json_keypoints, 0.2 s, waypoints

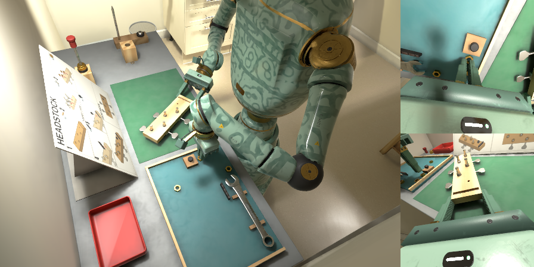R 353 -64 25, 79 51 -34, 55 -84 0, 63. L 412 203 42, 0 0 -100, 4 -100 0, 6. Base. Camera 642 603 751, -29 -54 -79, -90 42 5
{"right": {"points": [258.8, -125.1, 65.5, 330.9, -28.9, 24.7, 376.1, -98.4, 25.0]}, "left": {"points": [412.6, 202.7, 162.2, 412.8, 190.1, 42.2, 411.9, 215.9, 42.2]}, "base": [0.0, 0.0, 0.000]}

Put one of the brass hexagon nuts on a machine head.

{"right": {"points": [259.0, -125.1, 65.2, 333.7, -33.1, 24.2, 373.5, -94.2, 24.5]}, "left": {"points": [414.2, 199.1, 180.8, 414.8, 175.5, 60.7, 412.6, 223.5, 60.9]}}
